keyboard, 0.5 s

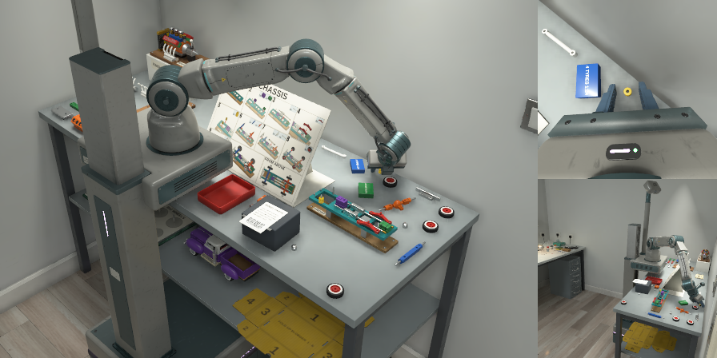R 354 1118 1679, 0 77 64, 100 -1 1, 40. Base. Camera 1134, 0 57 82, 100 0 0

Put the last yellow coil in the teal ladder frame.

> a2 r16 s2 q1 x32
